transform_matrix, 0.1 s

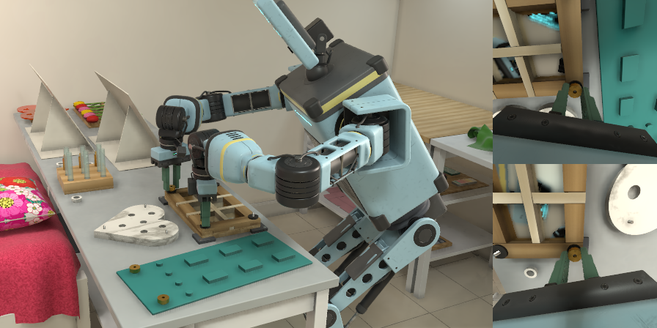R 562 -44 54, 1 0 -100, 88 47 1, 23. L 497 205 53, 0 0 -100, 4 100 0, 23. Base. Camera 708 1622 727, -21 -92 -34, -98 21 3
right matrix: -0.468 0.884 0.009 0.562 0.884 0.468 -0.004 -0.044 -0.008 0.006 -1.000 0.054; gripper: 0.023
left matrix: -0.999 0.041 0.002 0.497 0.041 0.999 0.003 0.205 -0.002 0.003 -1.000 0.053; gripper: 0.023
base: 0.000 0.000 0.000

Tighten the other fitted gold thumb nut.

right matrix: -0.033 0.999 0.011 0.562 0.999 0.033 0.000 -0.044 0.000 0.011 -1.000 0.055; gripper: 0.000
left matrix: -0.876 0.482 0.003 0.496 0.482 0.876 0.002 0.206 -0.002 0.003 -1.000 0.055; gripper: 0.000
